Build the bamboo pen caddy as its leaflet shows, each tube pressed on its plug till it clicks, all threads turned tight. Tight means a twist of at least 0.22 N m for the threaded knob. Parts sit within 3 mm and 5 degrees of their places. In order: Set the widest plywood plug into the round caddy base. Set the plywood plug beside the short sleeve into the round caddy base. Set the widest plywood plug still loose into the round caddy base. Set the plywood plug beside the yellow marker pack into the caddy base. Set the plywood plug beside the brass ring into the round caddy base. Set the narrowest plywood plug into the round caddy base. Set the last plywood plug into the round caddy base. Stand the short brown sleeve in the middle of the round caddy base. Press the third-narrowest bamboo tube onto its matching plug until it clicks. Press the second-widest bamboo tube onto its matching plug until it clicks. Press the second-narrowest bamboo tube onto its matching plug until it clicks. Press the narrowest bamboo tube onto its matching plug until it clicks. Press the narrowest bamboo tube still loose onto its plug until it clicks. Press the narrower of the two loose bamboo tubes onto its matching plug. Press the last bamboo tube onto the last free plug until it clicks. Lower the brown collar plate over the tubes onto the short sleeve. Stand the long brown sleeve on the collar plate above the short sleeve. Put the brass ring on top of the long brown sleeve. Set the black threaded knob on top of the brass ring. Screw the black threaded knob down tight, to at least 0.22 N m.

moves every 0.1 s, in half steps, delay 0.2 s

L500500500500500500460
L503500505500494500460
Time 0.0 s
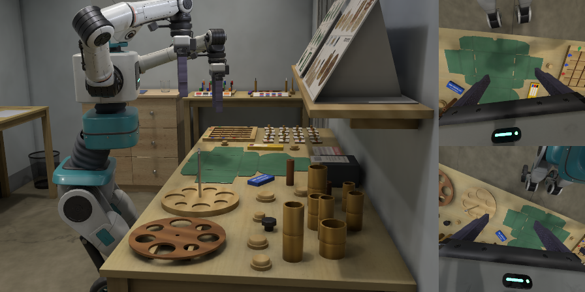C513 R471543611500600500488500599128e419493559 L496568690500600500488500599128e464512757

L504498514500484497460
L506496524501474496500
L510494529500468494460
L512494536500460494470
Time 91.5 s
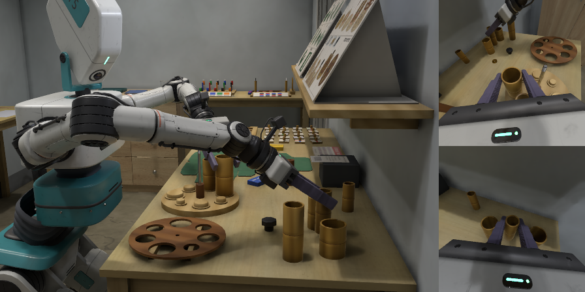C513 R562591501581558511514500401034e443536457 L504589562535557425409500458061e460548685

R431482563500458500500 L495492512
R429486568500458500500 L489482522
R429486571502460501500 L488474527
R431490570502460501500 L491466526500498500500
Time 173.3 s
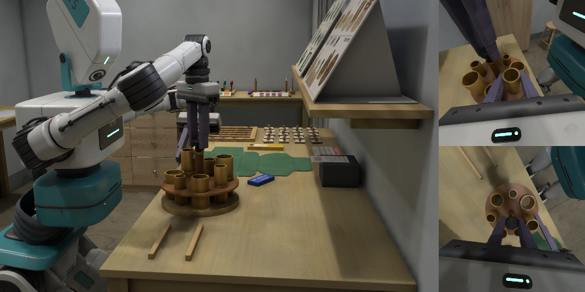C513 R485574561500600500441500581034e460525492 L475587572478557421404500526042e455559691

R501500498498610499500
R501500498500610500500e482470503
R501500498500610500500
R501500498497610500500
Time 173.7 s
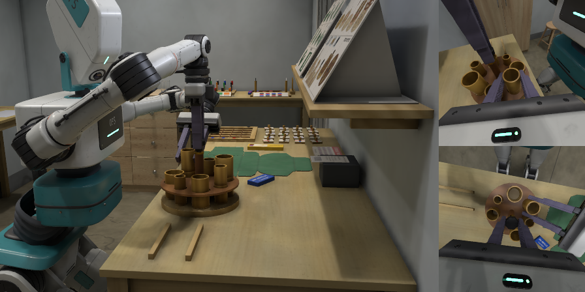C513 R485574561500600500520500598034e457519492 L475587572478557421404500526042e455559691

R501500498499610502500e479470509
R501500498500610500500
R501500498497608500500
R500500497499608502500e476470513
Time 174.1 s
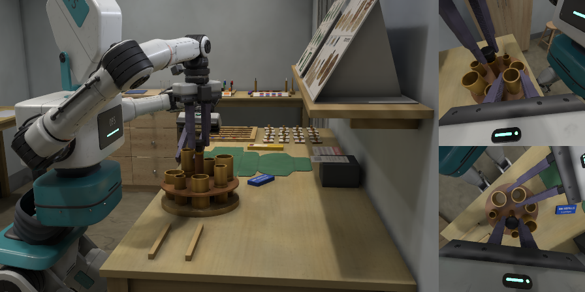C513 R485574561500600501586500551034e453513493 L475587572478557421404500526042e455558692

R500500497500610500500
R500500497499610502500
R500500497499610502500e475470521
R500500497499610502500
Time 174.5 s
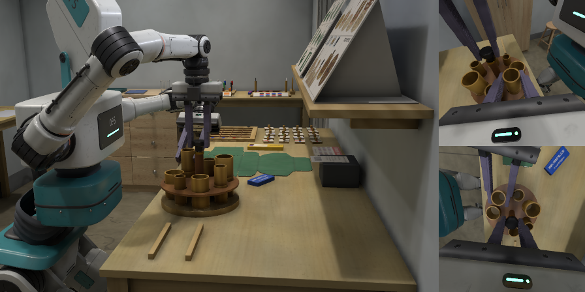C513 R485574561500600501595500470034e447506495 L475587572478557421404500526042e455559692

R498500499499610502500
R498500499500610500500e470472527
R498500499500610500500
R500500500500610500500e482484519
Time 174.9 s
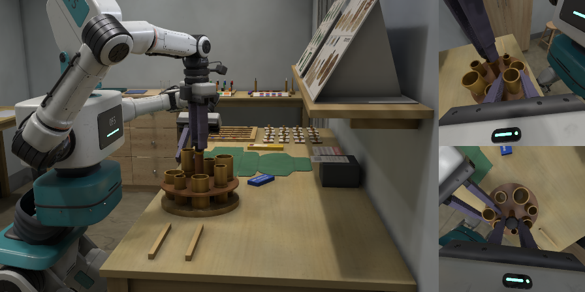C513 R485574561500600500542500409034e442500499 L475587572478557421404500526042e455558692

R500500500500608500500e495494506
R500500500500608500500e501500498
R500500500500610500500e500500500
R500500500500610500500e495498503
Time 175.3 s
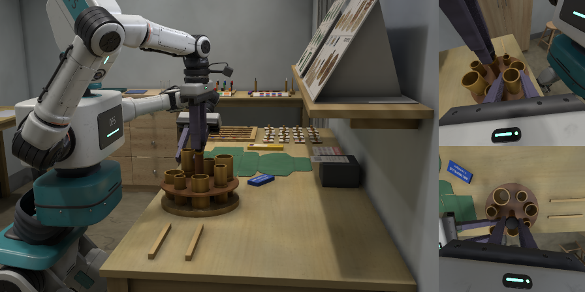C513 R485574561500600500461500408034e437496503 L475587572478557421404500526042e455558691

R500500500500604500500e496498502
R500500500500592500500e500500500
R500500500500566500510e504502495
R500500500500530500500
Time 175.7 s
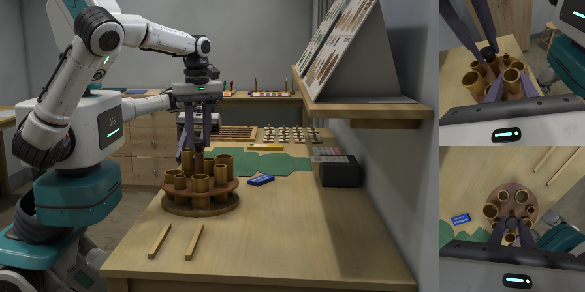C513 R485574561500600500406500466034e437496504 L475587572478557421404500526042e455559692

hold
hold
R500500500500482500500
R500500500500448500500
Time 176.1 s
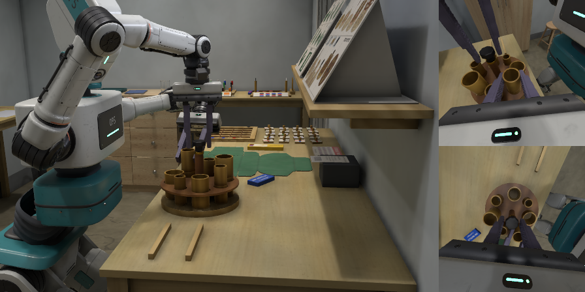C513 R485574561500600500400500496044e438496503 L475587572478557421404500526042e455558692

R500500500500418500500
R500500500500400500500
R500500500500394500500
R500502500500392500500
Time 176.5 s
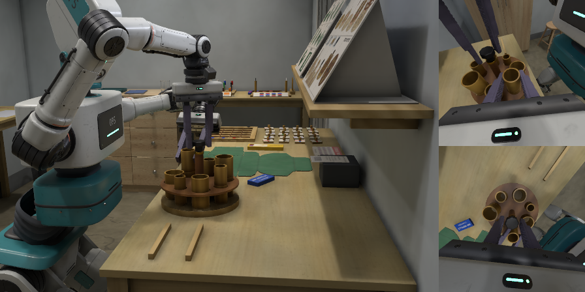C513 R485574561500600500408500461044e441499500 L475587572478557421404500526042e455558692

R500500500500392500500
R500500500500390500500e522526487
R500500500500390500500
R500500500500392500500
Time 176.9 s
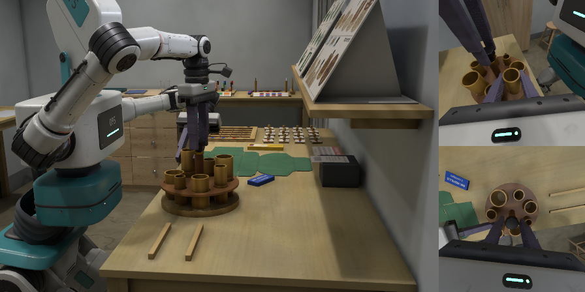C513 R485574561500600500466500406044e447506496 L475587572478557421404500526042e455558692

R500500500500392500500
R500500500500390500500
R500500500500390500500e519526496
R500502500499390502500
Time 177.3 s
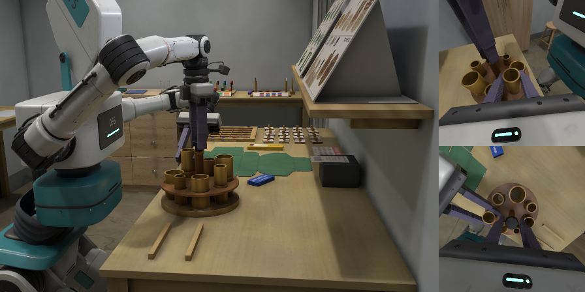C513 R485574561500600500547500412044e452512493 L475587572478557421404500526042e455559692

R500500500500392500500
R500500500500392500500e515524497
R500500500500390500500
R502502501499390502500
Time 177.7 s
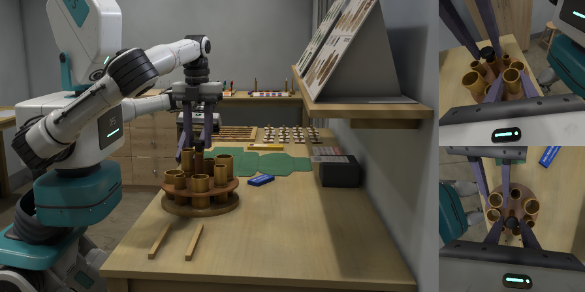C513 R485574561500600500597500476044e457519492 L475587572478557421404500526042e455559692

R500502500499390502500
R500500500500390500500e507512501
R500500500500392500500e498498499
R498500499500392500500e501502498
